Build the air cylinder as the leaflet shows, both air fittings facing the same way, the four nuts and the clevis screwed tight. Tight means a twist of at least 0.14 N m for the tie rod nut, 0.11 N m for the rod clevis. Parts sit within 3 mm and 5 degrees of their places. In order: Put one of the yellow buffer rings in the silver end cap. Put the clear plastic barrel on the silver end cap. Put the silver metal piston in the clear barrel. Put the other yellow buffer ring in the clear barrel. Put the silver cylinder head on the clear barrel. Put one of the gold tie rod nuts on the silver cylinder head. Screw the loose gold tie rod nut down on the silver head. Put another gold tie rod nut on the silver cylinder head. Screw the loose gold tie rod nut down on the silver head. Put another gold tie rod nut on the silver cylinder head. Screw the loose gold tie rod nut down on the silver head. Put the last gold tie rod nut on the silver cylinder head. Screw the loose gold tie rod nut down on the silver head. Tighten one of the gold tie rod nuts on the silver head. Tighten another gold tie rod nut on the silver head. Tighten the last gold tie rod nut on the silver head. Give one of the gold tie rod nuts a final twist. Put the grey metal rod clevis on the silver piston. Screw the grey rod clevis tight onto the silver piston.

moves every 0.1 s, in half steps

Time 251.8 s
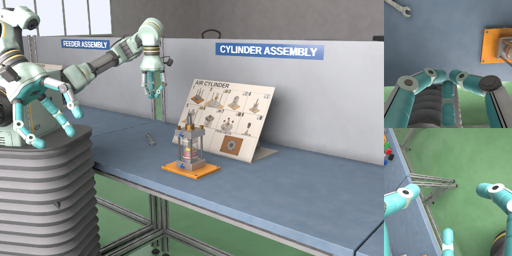C514 R435549449562574476431567527087t500449647i545525647m455525647e343543444 L462565642500600500597500474006t500511646i510494646m490495647e432525702

hold
hold
hold
hold
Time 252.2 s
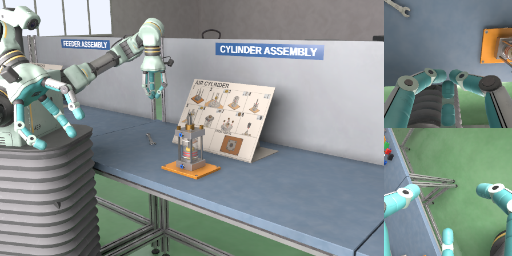C514 R436550449562575476431567528087t500449647i545525647m455525647e343543444 L463565642500600500597500474006t500511646i510494646m490495647e432525702

L488468492t500502500i501499500m499499499
L478436480500498500500t500509500i508496500m493496499
L467398465500490500500
L459374459500482500500
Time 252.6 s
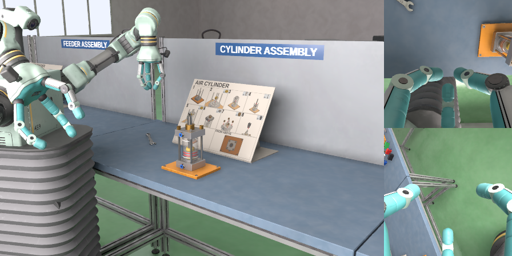C514 R436550449562575476431567527087t500449647i545525647m455525647e343543444 L460557639500600500597500476018t500518646i515492646m486492646e432520699

L459356469500472498500
L464352491502466498500i501499500
L487372540502460498500
L510400588502456498500
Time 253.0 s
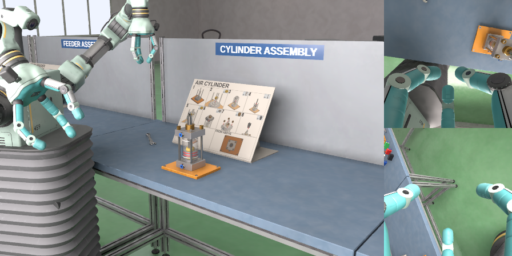C514 R436550449562575476431567528087t500449647i545525647m455525647e343543444 L455529638501600501600499499023t500520646i517490646m483491646e425503692

L535440629500452498500
L547470649500450498500
L555492657502448498500
L557498659502446496500
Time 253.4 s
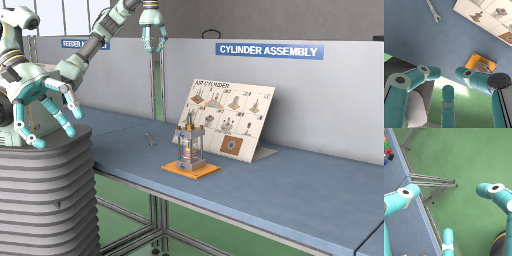C514 R436549449562575476431567527087t500449647i545525647m455525647e343543444 L462524660501600501597499526023t500520646i517490646m483491646e413499698

L559500657504444496500
L557500657502442496500
L557502655504442496500
L557504655504442494500
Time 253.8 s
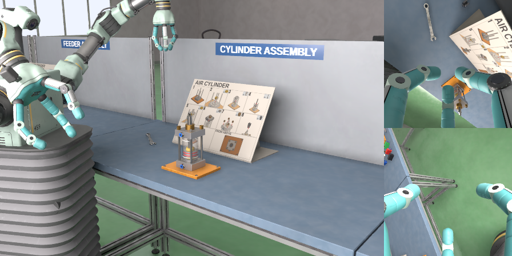C514 R436550449562575476431567527087t500449647i545525647m455525647e343543444 L473524691503600502579497561023t500520646i517490646m483491646e411499700

L557514653504444494500
L557528647502446496500
L555556633502448496500
L551586619502448496500
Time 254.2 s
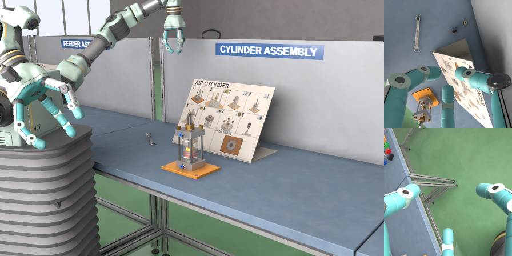C514 R436549449562575476431567527087t500449647i545525647m455525647e343543444 L482528713504600503558495581023t500520646i517490646m483491646e420503696

L544618595502448496500
L536640573502450496500
L529652549502456496500
L525656535502460494500e492612570
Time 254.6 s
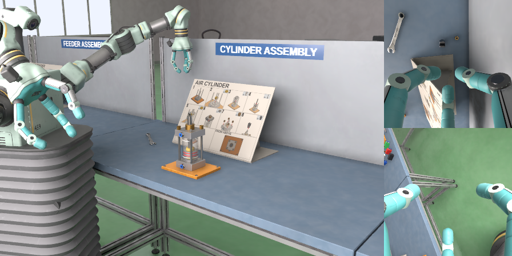C514 R436549449562575476431567527087t500449647i545525647m455525647e343543444 L489551728504600505531494595023t500520646i517490646m483491646e424518704

L523658527500464494500e495610558
L521658526500468494500e499602544
L521658526500478496500
L521656526500488498500
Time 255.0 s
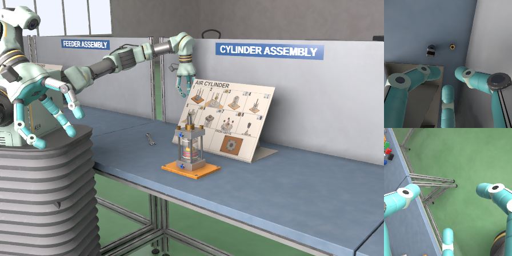C514 R436549449562575476431567527087t500449647i545525647m455525647e343543444 L495584733506600507510493599023t500520646i517490646m483491646e424536713

L519654524
L519648524
L516626520
L514598516
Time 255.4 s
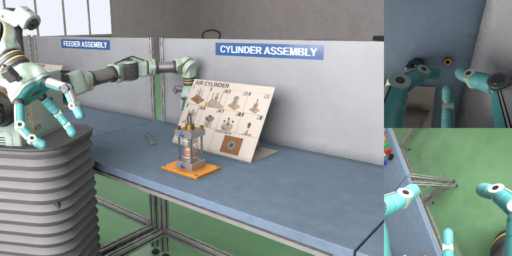C514 R436549449562575476431567527087t500449647i545525647m455525647e343543444 L498609738505600506509493599023t500520646i517490646m483491646e427549713

L508558508
L502526502
hold
hold
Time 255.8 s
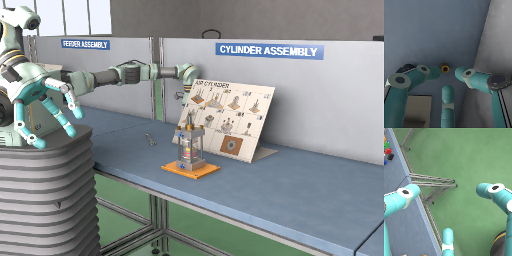C514 R436549449562575476431567527087t500449647i545525647m455525647e343543444 L499615738506600506509493599023t500520646i517490646m483491646e429552712

hold
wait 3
L498494498
hold
hold
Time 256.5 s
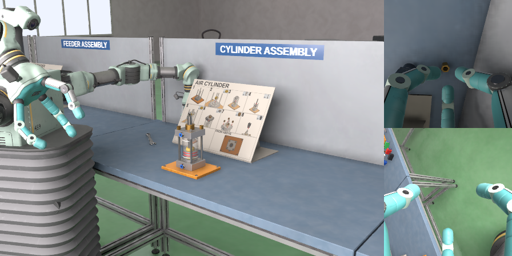C514 R436549449562575476431567527087t500449647i545525647m455525647e343543444 L499614738506600506509493599023t500520646i517490646m483491646e429552712

L498498498
hold
hold
L496514498500498500500
L496530498500496500500
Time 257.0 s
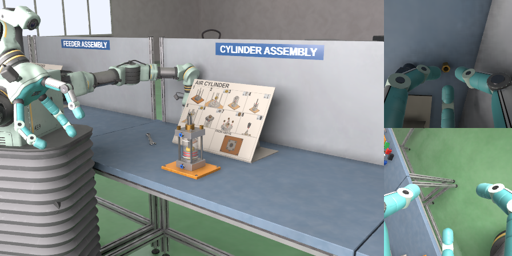C514 R436549449562575476431567527087t500449647i545525647m455525647e343543444 L499616738506600507509493599023t500520646i517490646m483491646e429552712

L496538498
L496532498
L498524498
L498518500
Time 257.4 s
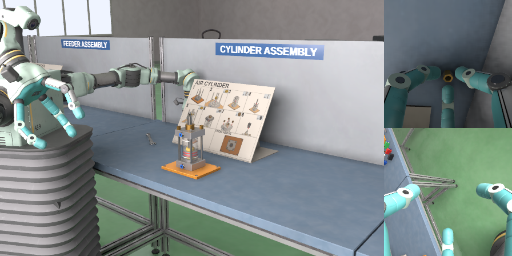C514 R436549449562575476431567527087t500449647i545525647m455525647e343543444 L499622738506600507508493599023t500520646i517490646m483491646e429555712

L498510500
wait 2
L498500500
Li501499501
hold
Lt500496500i498500501m503501500
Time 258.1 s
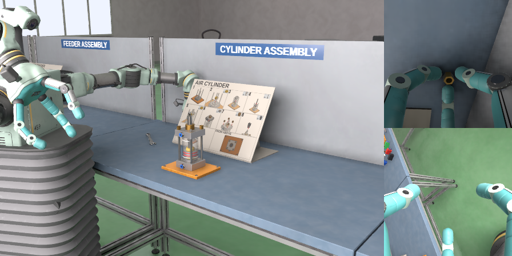C514 R436550449562575476431567527087t500449647i545525647m455525647e343543444 L499623738506600506508493599023t500520646i517491646m483491646e429556712

Lt500495500i497501501m503502500
Lm503502500
Lt500495500i496502500m503502500
Lt500495500i496502500m504502500
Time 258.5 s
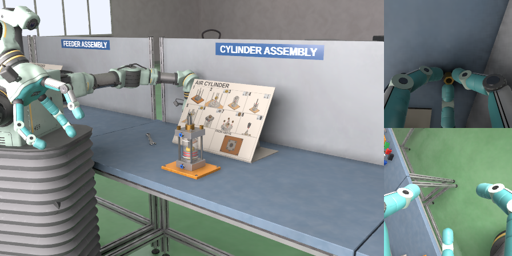C514 R436550449562575476431567527087t500449647i545525647m455525647e343543444 L499623737505600506508493599015t500515646i514492646m486492646e429556712

hold
Li497502501m504502500
Lt500496498i496502498m505503497
Lt500491495i490506494m511506493
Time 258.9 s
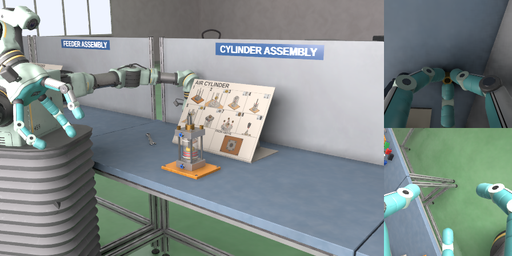C514 R436550449562575476431567527087t500449647i545525647m455525647e343543444 L499623737506600506508493599010t500512647i512493647m488493647e429556712

Lt500487493i485508490m515509490
hold
hold
hold
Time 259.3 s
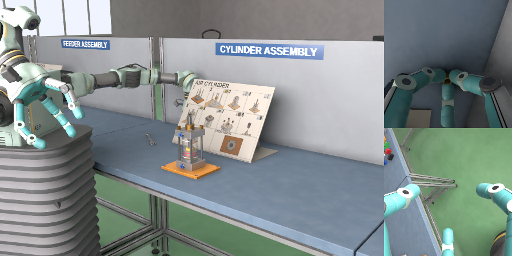C514 R436549449562575476431567527087t500449647i545525647m455525647e343543444 L499623738506600506508493599007t500511646i511494645m489494646e429556712

L498474500
L498448500
L498424498
L494412496
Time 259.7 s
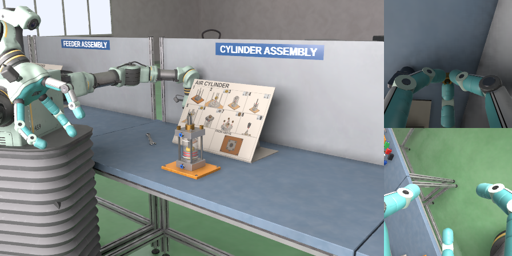C514 R436549449562575476431567527087t500449647i545525647m455525647e343543444 L499618738506600507508493599007t500511646i511494645m489494646e428553712

L488396490500502500500
L482378482500508500500
L477358475500520502500
L473344473500532504500
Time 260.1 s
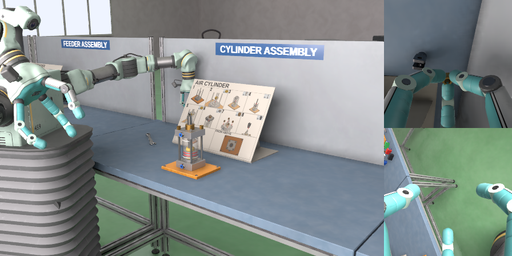C514 R436549449562575476431567527087t500449647i545525647m455525647e343543444 L497596735506600506513493599007t500511646i511494645m489494646e425544714

L473336471500542504500
L473334469500550504500
L473334467500556506500
L473336463500562506500
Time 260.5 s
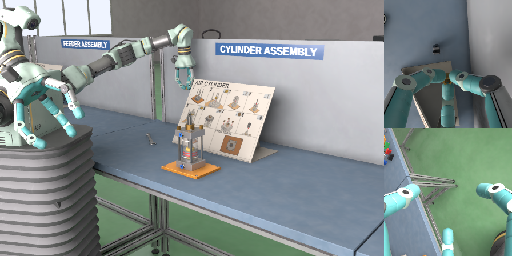C514 R436549449562575476431567527087t500449647i545525647m455525647e343543444 L492567730506600504540494591007t500511646i511494645m489494646e424530710

L473340451500566506500
L473346435500570506500
L474358411500574504500
L476374391500576504500
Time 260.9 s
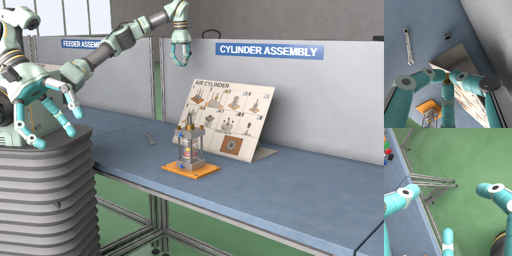C514 R436549449562575476431567527087t500449647i545525647m455525647e343543444 L488540719504600502574496567007t500511646i511494645m489494646e425511699

L479400370498578504500
L483426356498580504500
L487452346498582504500
L492472340496582504500
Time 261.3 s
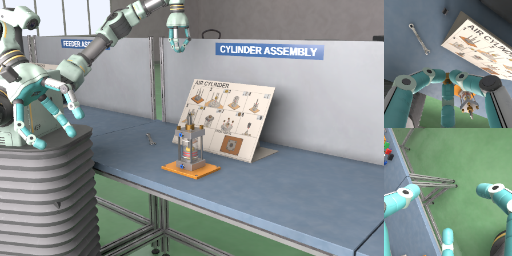C514 R436550449562575476431567527087t500449647i545525647m455525647e343543444 L486525695502600500597498524007t500511646i511494645m489494646e422500691

L494486336496582502500
L494494334496580502500
L496498334494580500500
L496498334494578500500
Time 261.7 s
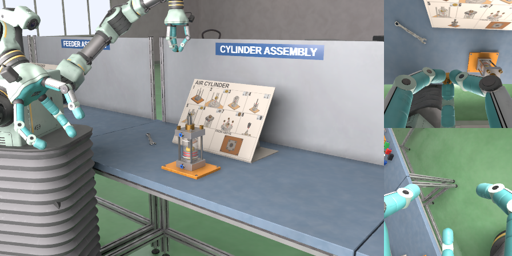C514 R436550449562575476431567527087t500449647i545525647m455525647e343543444 L485524669500600499598499480007t500511646i511494645m489494646e424496685

L496498334494576500500
L496498334494574500500
L496498336494572500500
L496500336494568498500
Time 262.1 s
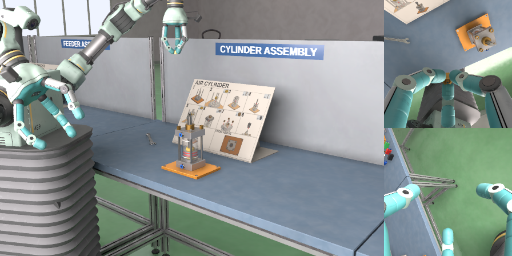C514 R436550449562575476431567527087t500449647i545525647m455525647e343543444 L484524635498600496575498433007t500511646i511494645m489494646e431495671

L498502336494562498500
L498510338494558498500
L503526342494552498500
L509550352494548498500
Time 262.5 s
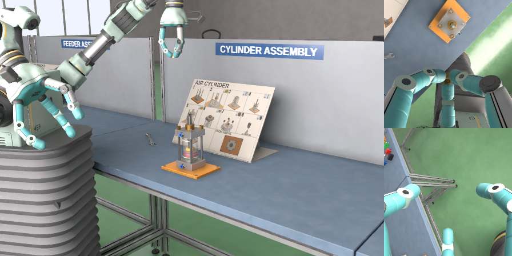C514 R436550449562575476431567528087t500449647i545525647m455525647e343543444 L485526605497600494545496411007t500511646i511494645m489494646e438495652

L521584376494536498500
L528614409496524498500
L535640455496512500500
L538650493e564598523
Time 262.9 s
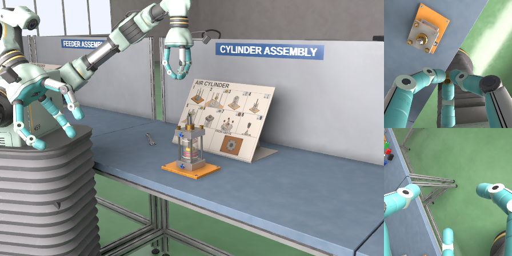C514 R436550449562575476431567528087t500449647i545525647m455525647e343543444 L489544586497600493528494404007t500511646i511494645m489494646e447505643

L540646521
L535636533498500498500
L525616531
L516598522
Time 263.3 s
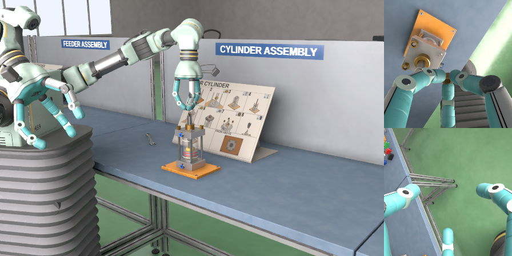C514 R436550449562575476431567527087t500449647i545525647m455525647e343543444 L496569590497600492528493404007t500511646i511494645m489494646e456521651

L508578512
L502562508
L498538504
hold
